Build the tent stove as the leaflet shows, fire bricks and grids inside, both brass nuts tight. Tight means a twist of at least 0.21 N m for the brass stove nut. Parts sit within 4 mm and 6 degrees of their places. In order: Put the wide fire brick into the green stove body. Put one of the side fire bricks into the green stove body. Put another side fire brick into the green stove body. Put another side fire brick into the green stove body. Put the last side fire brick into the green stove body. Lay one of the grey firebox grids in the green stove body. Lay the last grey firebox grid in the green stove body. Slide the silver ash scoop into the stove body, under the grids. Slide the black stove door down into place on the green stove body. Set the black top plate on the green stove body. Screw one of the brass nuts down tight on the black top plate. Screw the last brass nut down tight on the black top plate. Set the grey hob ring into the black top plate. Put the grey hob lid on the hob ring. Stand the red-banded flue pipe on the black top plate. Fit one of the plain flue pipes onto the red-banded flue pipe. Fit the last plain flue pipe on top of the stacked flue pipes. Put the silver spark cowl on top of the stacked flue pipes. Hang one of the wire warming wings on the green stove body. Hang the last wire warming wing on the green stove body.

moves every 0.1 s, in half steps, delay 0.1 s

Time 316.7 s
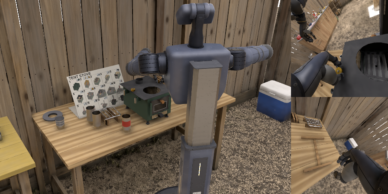C527 R617714750500600501535499594028t515525624i521568625m504569625r487569622l472571609e674648682 L523724742500600500404500528015t512469623i522444624m508434626r490457556l478458551e480673679

Lm497523489
Lt504474490i498512495m497519492
L502498513503488501500t498490497i499505498m499507498
L502498514503474501500t496502500i500499500m501499500
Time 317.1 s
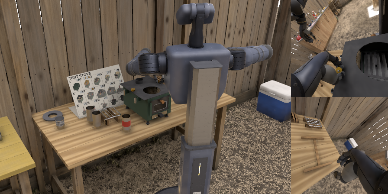C527 R617714751500600501535499594028t515525624i521568625m504569625r487569622l472571609e674648682 L523724742500600500404500528013t518468623i524444625m506434626r490457556l478458551e480673679

L500500513502468499500t496503500i499498500m501498500
L502500513502468499500t496504500i499497500m501498500
L502500513502478499500t498504500i499497499m501498499
L502500513502488499500t500509501i501487500m500493499r500500503l500501501
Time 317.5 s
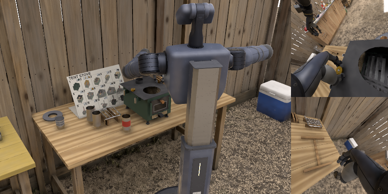C527 R617714751500600501535499594028t515525624i521568625m504569625r487569622l472571609e674648682 L523724743500600500400500508023t514472623i524438626m508430627r490457556l478458551e475677675

L501502506501474502500i500487499m499495499r500503506l501502505
L499500503501452502500i499488499m498498499r500501504l500501504e459518471
L498498496502440499500t501502500i499496500r500502505l500501503
L498498496501440497500i499501501m499502500r500501505l501502503
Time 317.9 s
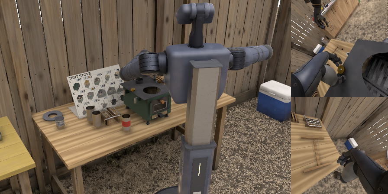C527 R618714752499600501535499594028t515525624i521568625m504569625r487569622l472571609e674648681 L523724744499600500401499483040t514480624i524424624m507425625r490459561l478460555e470679672

L502498499499462498500i500503501r500502503l501502503
L501500502500486500500r500500502
Ll500500501
Ll500499501
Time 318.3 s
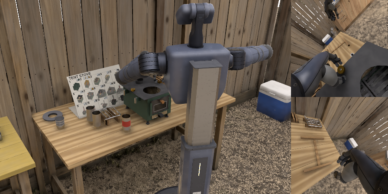C527 R618714751500600501535499594028t515525624i521568625m504569625r487569622l472571609e674648681 L523724744500600501408500460038t515480624i524426625m506427626r490460565l479462558e465682667

Lr500500501
Ll500499501
hold
hold
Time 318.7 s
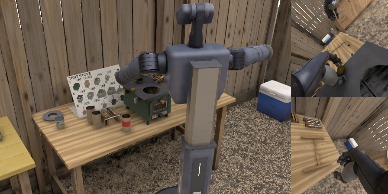C527 R617714751500600501535499594028t515525624i521568625m504569625r487569622l472571609e674648681 L523724744500600501408500461038t515480624i524427625m506427626r490460566l479461559e465683667

hold
hold
hold
hold
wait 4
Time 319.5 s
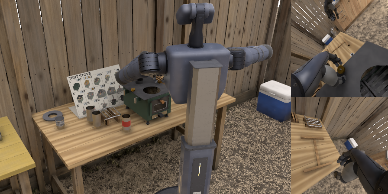C527 R618714751500600501535499594028t515525624i521568625m504569625r487569622l472571609e674648681 L523724744500600501408500461038t515480624i524427625m506427626r490460566l479461559e465682667

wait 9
L502500499t500492500i500509500m500509500
L502500499500502500500t500489500i500512500m500513500
L502498499500514500500t500489500i500513500m500513500
L500498500500528500500t500490500i499500499m500501499
L499500498500536500500t501488496i498507497m499507496r500500498l500500499
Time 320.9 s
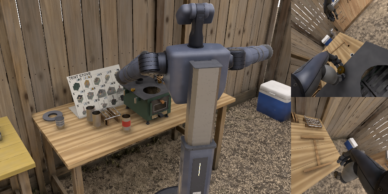C527 R618714751500600501535499594028t515525624i521568625m504569625r487569622l472571609e674648681 L523724744500600501406500465023t515473625i525435626m507435627r490460566l479461559e466682667

L497500499500538500500t502474490i497514495m499513493r500500497l501500497
L500500500500538500500t503466484i497521493m499519491r500500497
L502498499500536500500r500500497l501499497
L501498497500522500500t500466484i497522492m500519491r500500497
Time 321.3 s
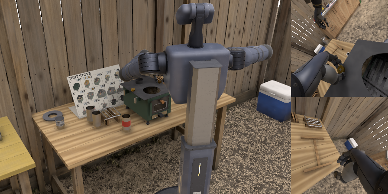C527 R617714751500600501535499594028t515525624i521568625m504569625r487569622l472571609e674648681 L523724744500600501400500491019t518470624i524434626m505436625r490460564l479461557e471679672

Lt498466484m501518492r500500497l500500498
Lm501517492r500500497l500500498
hold
Lt496466484r500499497l500499498
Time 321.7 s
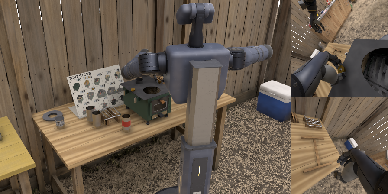C527 R617714752500600501535499594028t515525624i521568625m504569625r487569622l472571609e674648681 L523724745501600501400501501019t520470624i523435626m506437625r490460560l479460554e473678674

hold
hold
Lt495466484r499499499l500499499
hold
hold
Lt494466484m499517492r500499499
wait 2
Lt493466484r500499499
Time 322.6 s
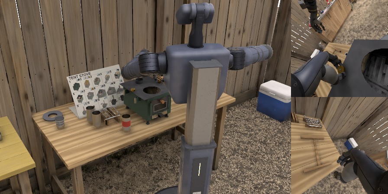C527 R618714751500600501535499594028t515525624i521568625m504569625r487569622l472571609e674648681 L523724744501600501400501500018t519470624i523435626m505438625r490458556l478458551e473678674

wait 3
Lt493466484
hold
hold
L499498498498514501500t492466484
L499498498499528503500
L499498498501534502500
